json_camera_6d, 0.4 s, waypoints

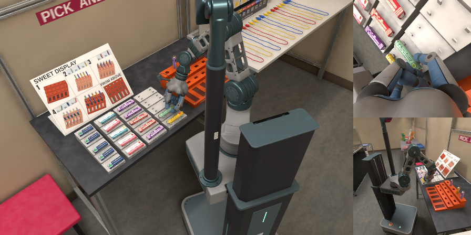R -30 -49 1428, -30 86 41, 67 -11 74, 0, tips 0 23 126, 18 0 161, 0 -18 94, -18 0 161. Base. Camera 1875, -6 -70 -71
{"arm": {"position": [-0.030, -0.049, 1.428], "rotation": [-0.682, -0.495, 0.538, 0.666, -0.115, 0.737], "gripper": 0.000, "thumb": [0.000, 0.023, 0.126], "index": [0.018, 0.000, 0.161], "middle": [0.000, -0.018, 0.094], "ring": [-0.018, 0.000, 0.161]}, "base": [0.000, 0.000, 0.000]}

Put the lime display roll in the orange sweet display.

{"arm": {"position": [-0.031, -0.051, 1.426], "rotation": [-0.681, -0.494, 0.540, 0.667, -0.115, 0.736], "gripper": 0.000, "thumb": [0.000, 0.029, 0.120], "index": [0.000, 0.000, 0.152], "middle": [0.000, -0.023, 0.095], "ring": [0.001, 0.000, 0.152]}, "base": [0.000, 0.000, 0.001]}
